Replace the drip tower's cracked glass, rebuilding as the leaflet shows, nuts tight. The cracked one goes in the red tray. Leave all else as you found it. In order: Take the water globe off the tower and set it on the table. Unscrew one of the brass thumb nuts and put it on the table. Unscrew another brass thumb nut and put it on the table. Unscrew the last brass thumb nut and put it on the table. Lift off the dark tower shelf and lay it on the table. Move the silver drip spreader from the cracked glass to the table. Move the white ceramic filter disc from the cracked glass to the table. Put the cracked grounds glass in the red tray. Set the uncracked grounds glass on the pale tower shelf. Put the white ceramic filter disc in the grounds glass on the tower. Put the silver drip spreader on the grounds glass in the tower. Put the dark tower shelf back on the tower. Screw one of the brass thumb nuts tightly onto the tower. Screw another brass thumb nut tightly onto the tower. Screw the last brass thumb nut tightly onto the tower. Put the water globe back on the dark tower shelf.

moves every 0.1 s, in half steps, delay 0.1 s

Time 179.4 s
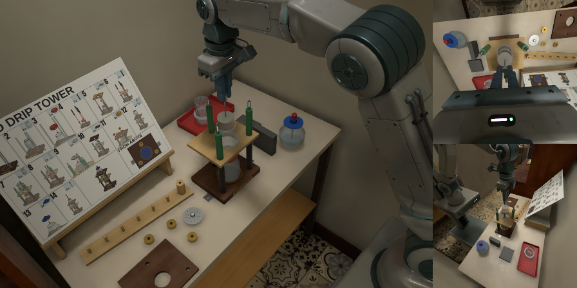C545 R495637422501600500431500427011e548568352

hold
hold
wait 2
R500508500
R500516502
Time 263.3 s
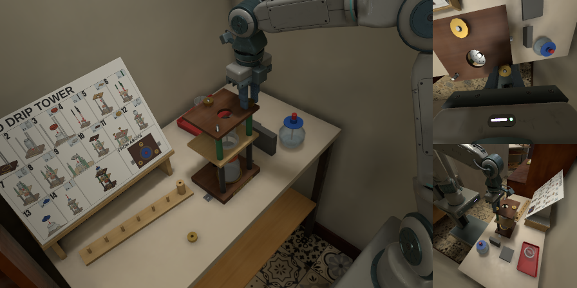C545 R511647428500600500580500560027e579568375

R500500498500618500500
R500500500500618500500
R500500500500618500500
R502500500500620500500
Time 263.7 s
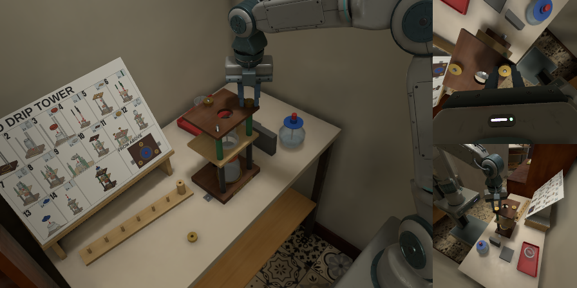C545 R511647428500600500599500483027e575566371

R502500498500618500500
R502500498500618500500
R502500498500618500500
R502500498500618500500
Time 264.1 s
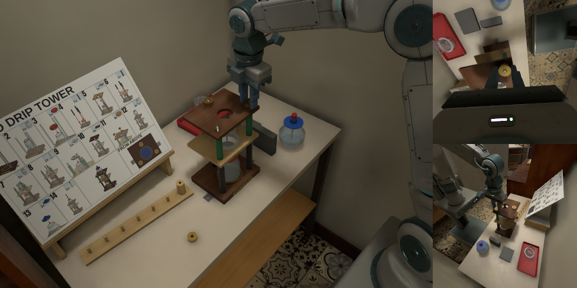C545 R511647428500600500554500416027e572565367

R502500498500618498500
R502500498500618498500
R502500496500618500500
R502500496500618500500
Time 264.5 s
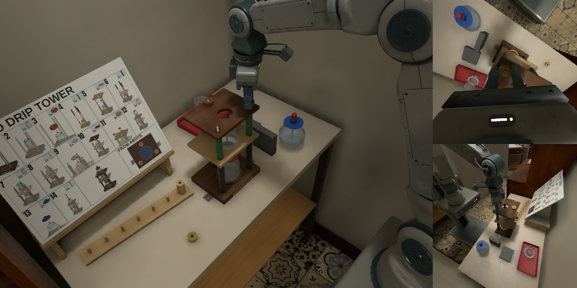C545 R511647428500600500474500403027e569565365

R502500496498618498500
R502500496498618498500
R502500496498618498500
R502500496498618500500
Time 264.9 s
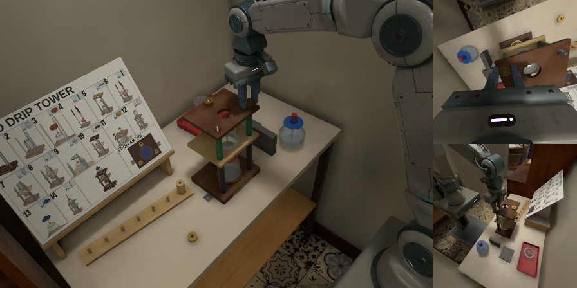C545 R511647428500600501411500454027e566564362

R503500494498618500500
R503500494498618498500
R501500494498616500500
R501500494498616500500
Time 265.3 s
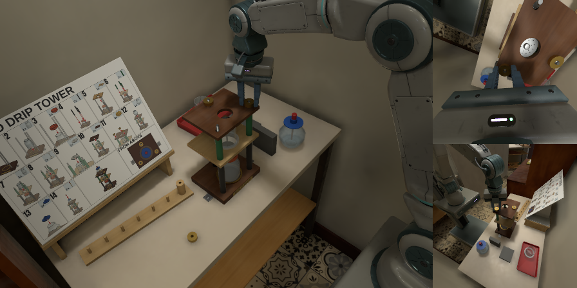C545 R511647428500600501406500535027e563564360

R500500496498618500500
R500500496498618500500e492502495
R500500496498618500500
R498500496498618500500
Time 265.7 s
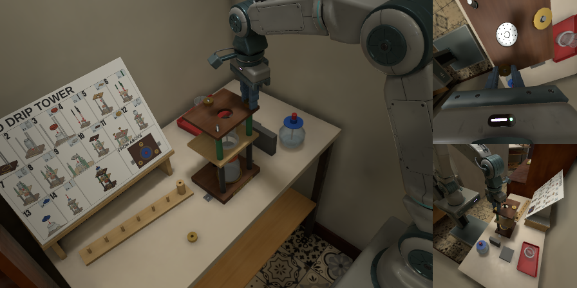C545 R511647428500600501462499592027e561564358

R498500496498618500500
R498500496498618500500
R498500498498614500500
R498500498498588500500
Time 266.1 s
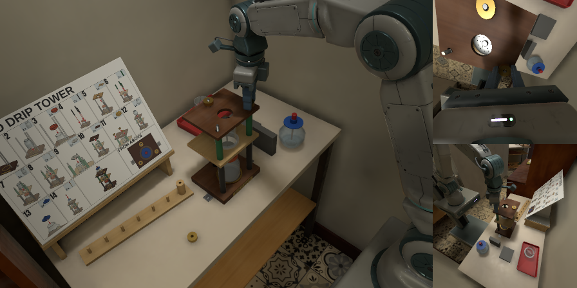C545 R511647428500600501543499590027e558564356

R498500498498560502500
R498500498498542502500
R500502498498538502500e483504492
R500504498496536502500e456512477
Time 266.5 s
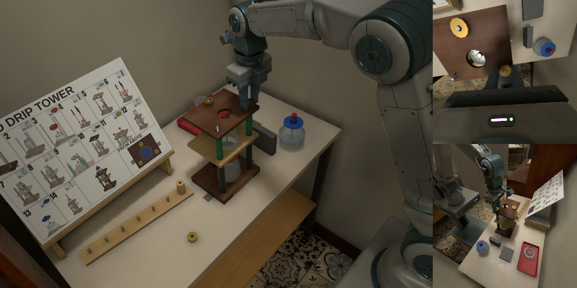C545 R511647428500600501576499565027e556565355

R500504498496536502500e431520466
R498502498498528502500e439520469
hold
hold
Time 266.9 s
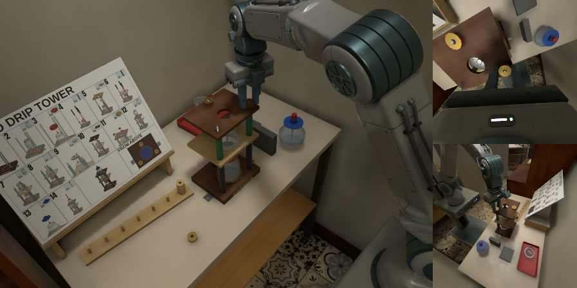C545 R511647428500600501589500546027e546568349

hold
R500502500498500500511
hold
hold
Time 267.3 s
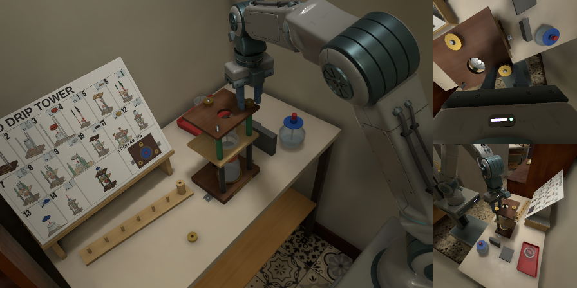C545 R511647428500600500589500546038e545568348

R500500500500498502500
R500500500500488502500
R500500500500450500500
R502498500500408500500
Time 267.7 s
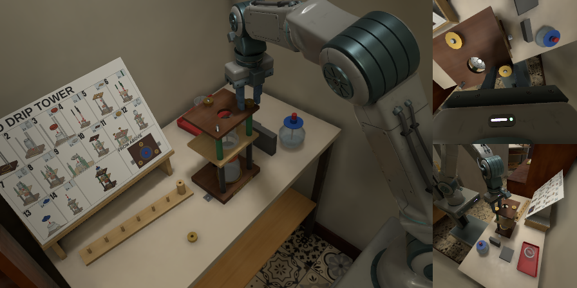C545 R511648428500600500586500551038e545568349

R500498500502386502500
R500498500502382502500
R500500498500382502500
R500500500500382500500
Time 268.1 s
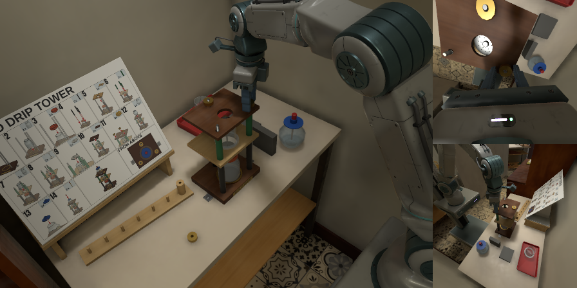C545 R511647428500600500524500597038e549567351

R500500500500382502500
R500500500500382502500
R502500500500382500500
R500500500502384500500
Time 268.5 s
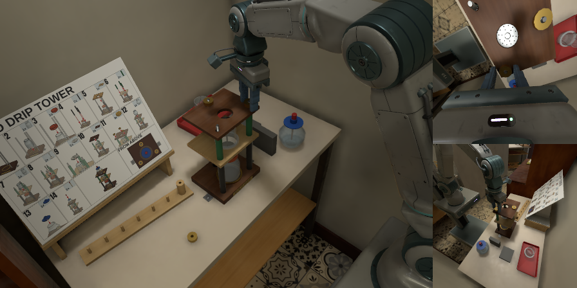C545 R511648428500600499445501583038e553566354

R500498500502384502500
R500498500500382502500
R500500500500382500500
R500502500500382500500
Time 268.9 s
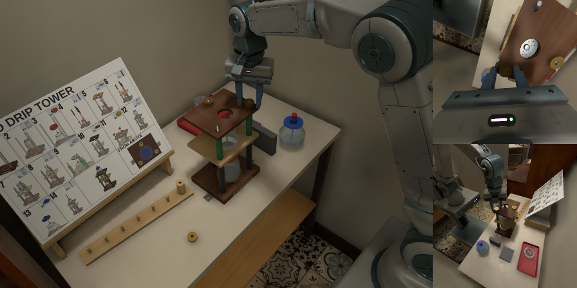C545 R511647428500600500401500516038e557565356

R500500498500382500500
R500500500500382502500
R500500500500382502500
R500500500500382500500
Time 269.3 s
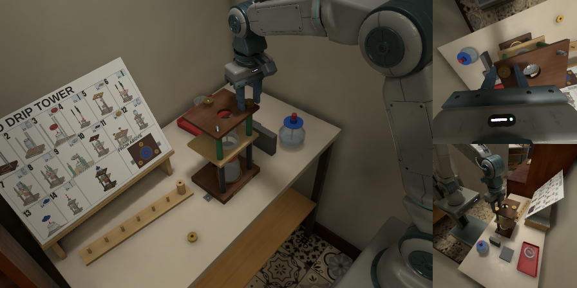C545 R511648427500600500422500438038e560564358

R500498500500382500500
R500500500500382500500
R500500500500384502500
R500500500502382502500
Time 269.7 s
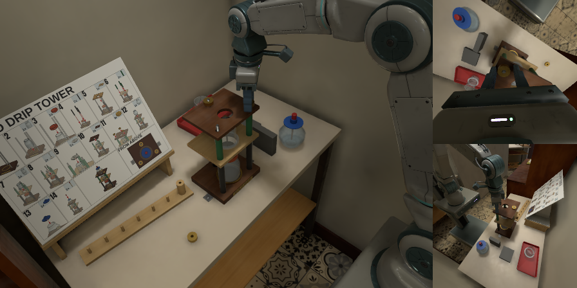C545 R511648428500600500493500400038e563564360

R500500500502382502500
R500500500500382500500
R500500500500382500500
R500500500500382500500
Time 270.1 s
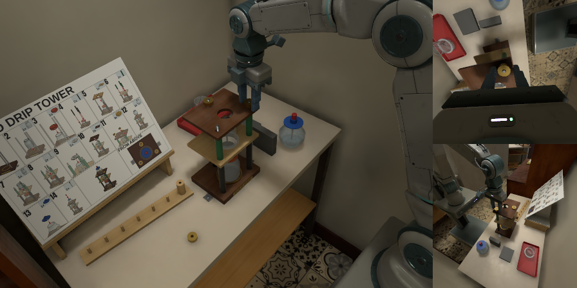C545 R511648427500600500569500427038e566564362

R500500498500382500500
R500500500500382500500
R500500500500382502500
R500500500500390502500
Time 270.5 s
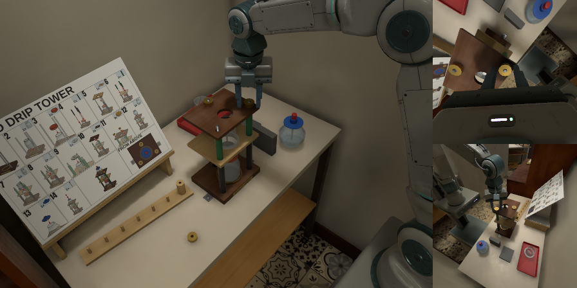C545 R511648427500600500600500502038e568565364

R500500500500418500500
R500500500500444500500
R500500500500460500500
R500502500500462500500e517504514
